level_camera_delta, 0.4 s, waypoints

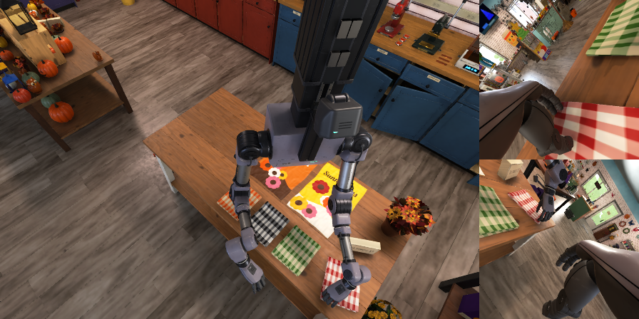R 59 1291 215, -13 97 -23, 86 0 -50, 68, tips 15 5 124, 24 88 125, 5 88 125, -14 88 122, -37 88 109. L 467 1471 173, 9 98 -15, 91 -2 40, 50, tips 15 -14 124, 23 -79 125, 5 -79 125, -14 -80 122, -35 -80 110. Base. Camera 1494, 0 83 56, 100 0 0

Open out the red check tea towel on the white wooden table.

R500500500500500500499t500500500i500500500m500501500r500500500l500500500 L500504500500500500501t500500499i500500500m500500500r500500500l500500500 B500500500
